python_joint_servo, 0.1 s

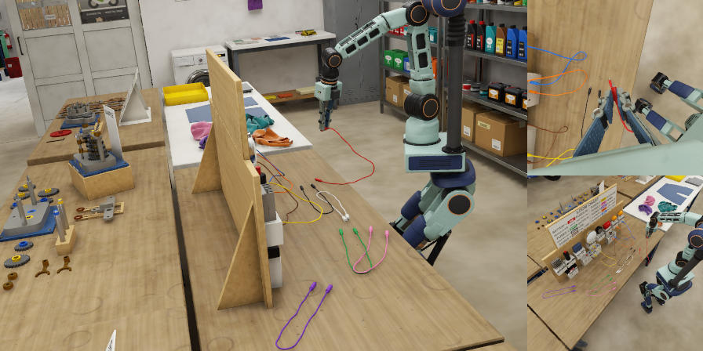R joints -35 -1 -17 118 -13 56 65, 416 69 244, 17 -14 -97, -65 -76 0, 10. Torso joints 293. Base. Camera 153 2260 855, 22 -91 -34, -97 -20 -10
arm.servo_j([-0.608, -0.016, -0.294, 2.067, -0.233, 0.980, 1.140])
arm.gripper.move(0.010)
torso.move(0.293)
base.move(0.000, 0.000, 0.000)

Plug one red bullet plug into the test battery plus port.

arm.servo_j([-0.589, -0.021, -0.304, 1.915, -0.171, 1.120, 0.908])
arm.gripper.move(0.000)
